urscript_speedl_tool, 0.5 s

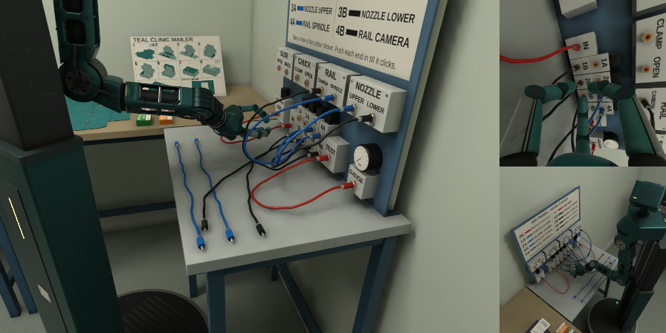R 50 346 939, 87 25 43, 47 -70 -54, 22, tips 0 -22 151, 15 9 151, -15 9 151. Base. Camera 444, 1 46 89, 100 -2 0

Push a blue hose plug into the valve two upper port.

speedl(in_tool([0.046, -0.108, -0.109, 0.64, 0.23, -0.18]), a=5)
rq_move(209)
set_thumb([0.000, -0.011, 0.007])
set_index([0.023, 0.013, 0.012])
set_middle([-0.023, 0.013, 0.012])
set_base([0.000, 0.000, 0.000])
